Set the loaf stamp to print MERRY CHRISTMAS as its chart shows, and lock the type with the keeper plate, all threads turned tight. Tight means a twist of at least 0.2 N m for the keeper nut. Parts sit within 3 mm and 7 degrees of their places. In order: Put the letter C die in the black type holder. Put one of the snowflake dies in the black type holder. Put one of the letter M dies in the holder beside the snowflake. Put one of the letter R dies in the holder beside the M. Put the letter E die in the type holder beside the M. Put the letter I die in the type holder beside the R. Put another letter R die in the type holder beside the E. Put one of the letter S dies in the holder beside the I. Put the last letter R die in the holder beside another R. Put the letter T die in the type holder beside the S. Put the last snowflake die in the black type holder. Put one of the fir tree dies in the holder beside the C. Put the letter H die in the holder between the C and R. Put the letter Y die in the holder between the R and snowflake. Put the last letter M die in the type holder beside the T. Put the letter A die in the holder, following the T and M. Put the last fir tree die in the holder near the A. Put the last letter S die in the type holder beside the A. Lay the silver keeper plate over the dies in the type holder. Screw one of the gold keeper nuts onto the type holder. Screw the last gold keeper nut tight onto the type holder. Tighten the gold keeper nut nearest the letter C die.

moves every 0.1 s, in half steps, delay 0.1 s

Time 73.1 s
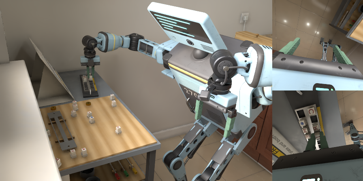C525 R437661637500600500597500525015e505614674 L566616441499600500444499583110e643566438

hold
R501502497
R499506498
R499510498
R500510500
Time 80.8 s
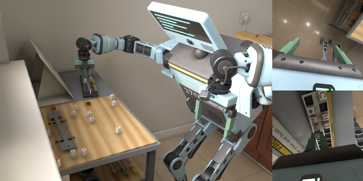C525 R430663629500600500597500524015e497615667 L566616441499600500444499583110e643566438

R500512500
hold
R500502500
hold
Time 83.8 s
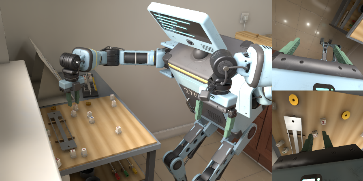C525 R431656537500600500567500574031e470616602 L566616440499600500444500583110e643566438

R500502493
hold
hold
R500510500500498500500
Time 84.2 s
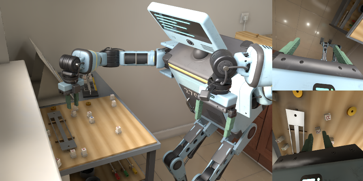C525 R431657536499600500566501575031e470616601 L566616441499600500444499583110e643566438

R501522502500496500500
R501532502500496500500
R499534503500496500500
R498530501
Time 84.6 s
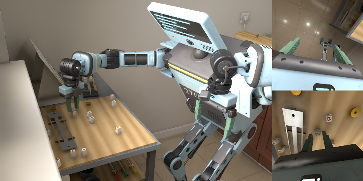C525 R432663536499600500563500577031e470619602 L566616441499600500444499583110e643566438

R500520500500500500469
R500510500
hold
hold
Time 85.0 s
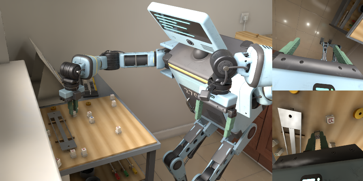C525 R432665536500600500563501577015e470620602 L566616441499600500444499583110e643566438

R500500500
R500492500
R499480503
R502458506
R502444515500502500500
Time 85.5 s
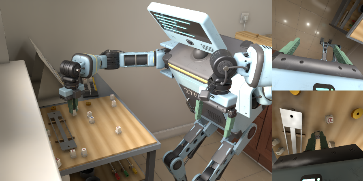C525 R432661537499600500563500577015e470618603 L565616441499600500444499583110e643566438

R504454540500508500500
R506474570499514498500
R507490597501520497500
R508498613502522499500
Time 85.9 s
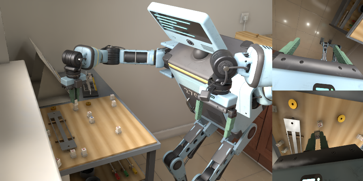C525 R433654551500600500571500571015e471616616 L566616441499600500444499583110e643566438

R509498620500522500500e523498611
R512500620500524500500
R511500618499524498500
R509500620501522497500
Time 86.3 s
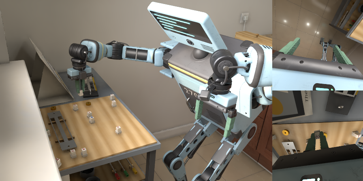C525 R435654577499600499582501557015e477616640 L566616441499600500444499583110e643566438

R509500620502524499500
R509500620500524500500
R509500620500522500500
R510500621502524499500
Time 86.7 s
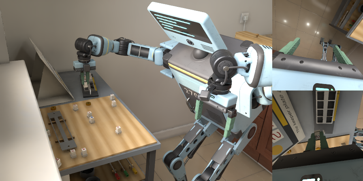C525 R436654603499600500591501542015e488616658 L566616441499600500444499583110e643566438

R510500617502524499500
R510502610500522500500
R508508587500516500500
R505516563500512500500
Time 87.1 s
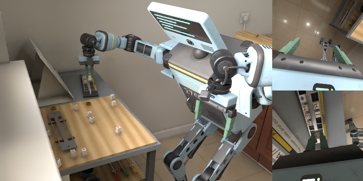C525 R438655626500600500596501527015e500614671 L566616441499600500444499583110e643566438

R502526534
R500530512
R500526500
R500516500
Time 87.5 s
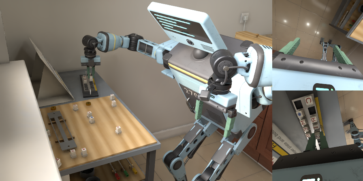C525 R439660631500600500597500525015e503614673 L566616441499600500444499583110e643566438

hold
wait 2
R499502498
R499506498
R500510500
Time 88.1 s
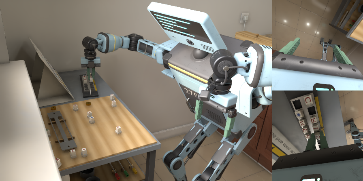C525 R439662631500600500597500525015e503614673 L566616441499600500444499583110e643566438

R500510500
R500510500
R500514500
R500512500
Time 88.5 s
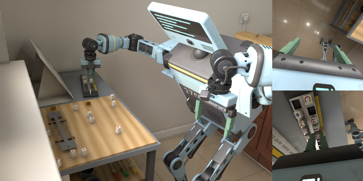C525 R439664631500600500597500524015e503614673 L566616441499600500444499583110e643566438

R500506500
hold
hold
R500504500500500500510
R500504500500500500509
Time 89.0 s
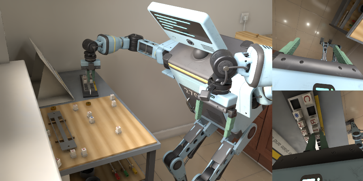C525 R439665631500600500597500524015e503614673 L566616441499600500444499583110e643566438

hold
hold
R500496500
R500488500
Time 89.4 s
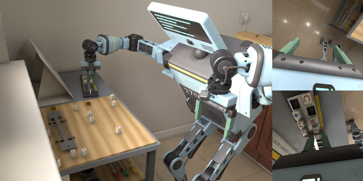C525 R439665631500600500597500524024e503614673 L566616441499600500444499583110e643566438

R501474497
R498460489500498500500
R496456472500494500507
R493472440500488500500
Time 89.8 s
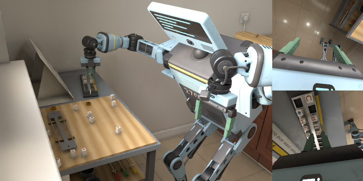C525 R438657628500600500596501526029e501614672 L566616441499600500444499583110e643566438

R491488411500480500500
R488496387500476500500e440508443
R488500375500474500500e435504430
R488500373500472500500e436506422
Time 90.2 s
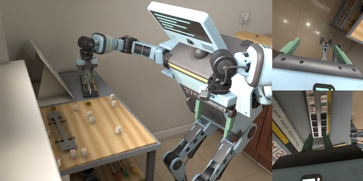C525 R436656605500600500591500542031e489616659 L565616441499600500444500583110e643566438

R486500374500472500500e437504412
R485500372500472500500
R486500374500472500500
R488500373500472500500
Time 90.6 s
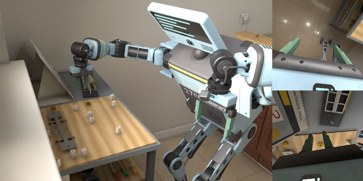C525 R433656577500600500579500561031e477617639 L566616441499600500444500583110e643566438

R488502380500474500500
R489504393498476501500
R492504415498482501500
R496504448501488502500
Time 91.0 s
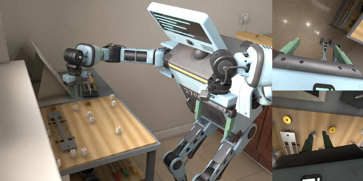C525 R431656554501600500568500574031e471617618 L566616440499600500444500583110e643566438

R497502476
R497500492498498501500
hold
hold
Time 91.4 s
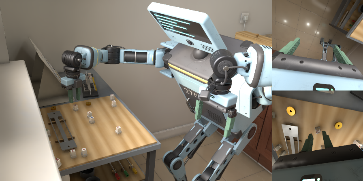C525 R431657550500600500566500575031e471617615 L566616441499600500444500583110e643566438

hold
R501512502500504500500
R501522502500506500500
R498532501500506500500
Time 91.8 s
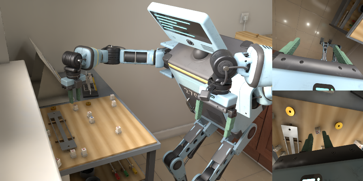C525 R431659551500600500567500574031e471618616 L566616441499600500444499583110e643566438

R498536501
R498530501
R500520500500500500469
hold
